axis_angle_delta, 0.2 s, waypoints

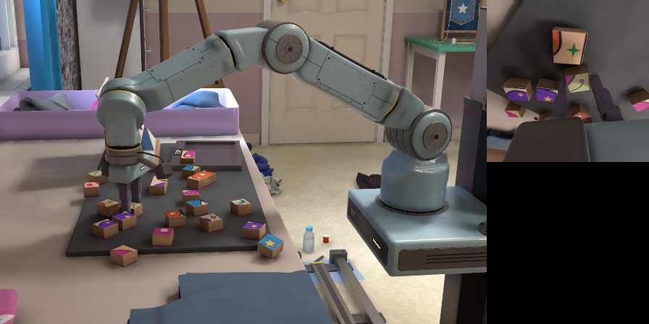R 701 183 40, 0 0 -100, -44 -90 0, 31. Camera 625 1346 482, -12 -95 -30, -99 12 1

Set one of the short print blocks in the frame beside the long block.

position: 0.0 0.0 1.2; gripper: 2.7
